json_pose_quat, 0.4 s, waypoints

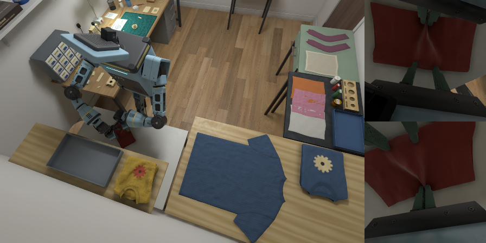R 430 -15 15, -8 6 -100, 59 81 0, 4. L 332 33 35, 5 -5 -100, -59 -81 1, 40. Base. Camera 686 805 1382, -39 -24 -89, -41 91 -7
{"right": {"position": [0.430, -0.015, 0.015], "rotation": [0.045, -0.309, -0.950, -0.016], "gripper": 0.004}, "left": {"position": [0.332, 0.033, 0.035], "rotation": [0.018, 0.950, -0.310, 0.033], "gripper": 0.040}, "base": [0.000, 0.000, 0.000]}

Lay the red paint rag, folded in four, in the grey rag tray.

{"right": {"position": [0.430, -0.015, 0.013], "rotation": [0.045, -0.309, -0.950, -0.015], "gripper": 0.001}, "left": {"position": [0.331, 0.031, 0.024], "rotation": [0.018, 0.950, -0.311, 0.032]}}
